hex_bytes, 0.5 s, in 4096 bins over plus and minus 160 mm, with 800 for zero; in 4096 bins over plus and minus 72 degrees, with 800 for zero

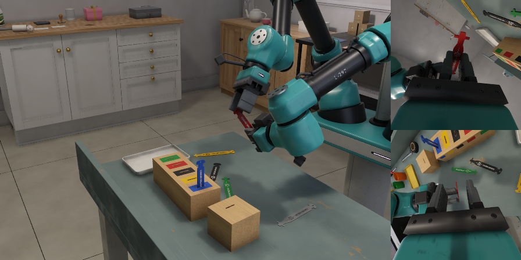R 116 368 1025, -39 77 -51, -33 40 86, 42. L 152 425 992, -40 34 85, -75 41 -51, 17. Camera 571, 0 39 92, 100 1 0

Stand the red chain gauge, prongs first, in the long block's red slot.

8008008008008008008EB79078481E83D79C878FFF
